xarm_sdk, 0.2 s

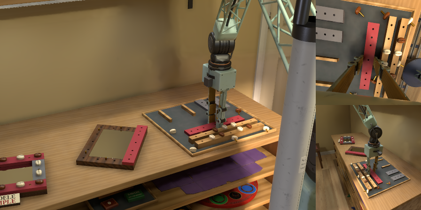R 837 -273 816, 0 0 -100, -100 -2 0, 42. Camera -496 745 1681, 79 -44 -43, -48 -88 1
arm.set_servo_cartesian([837.0, -272.6, 815.8, 179.8, 0.2, -88.7])
arm.set_gripper_position(201)

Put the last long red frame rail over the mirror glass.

arm.set_servo_cartesian([837.0, -272.6, 815.9, 179.9, 0.2, -88.7])
arm.set_gripper_position(162)
